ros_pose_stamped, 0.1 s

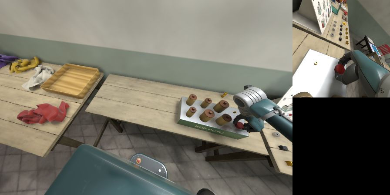R 471 -385 100, 1 0 -100, -18 -98 0, 29, tips 17 25 124, 24 68 126, 6 69 125, -10 43 56, -22 42 51. Base. Camera 121 21 619, 53 21 -82, 36 -93 0
pose: {position: {x: 0.4712, y: -0.3851, z: 0.1003}, orientation: {x: 0.996, y: -0.089, z: 0.003, w: 0.000}}
gripper: {position: 0.0290}
thumb: {thumb_x: 0.0172, thumb_y: 0.0246, thumb_z: 0.1245}
index: {index_x: 0.0244, index_y: 0.0683, index_z: 0.1255}
middle: {middle_x: 0.0063, middle_y: 0.0688, middle_z: 0.1253}
ring: {ring_x: -0.0102, ring_y: 0.0426, ring_z: 0.0563}
little: {little_x: -0.0219, little_y: 0.0419, little_z: 0.0512}
base: {forward: 0.0000, left: 0.0000, turn_left: 0.000}

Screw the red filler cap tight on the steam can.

pose: {position: {x: 0.4689, y: -0.3838, z: 0.0997}, orientation: {x: 0.997, y: -0.073, z: 0.001, w: -0.005}}
gripper: {position: 0.0303}
thumb: {thumb_x: 0.0169, thumb_y: 0.0245, thumb_z: 0.1241}
index: {index_x: 0.0236, index_y: 0.0699, index_z: 0.1255}
middle: {middle_x: 0.0063, middle_y: 0.0696, middle_z: 0.1252}
ring: {ring_x: -0.0106, ring_y: 0.0422, ring_z: 0.0557}
little: {little_x: -0.0212, little_y: 0.0411, little_z: 0.0518}
base: {forward: -0.0001, left: 0.0001, turn_left: 0.000}
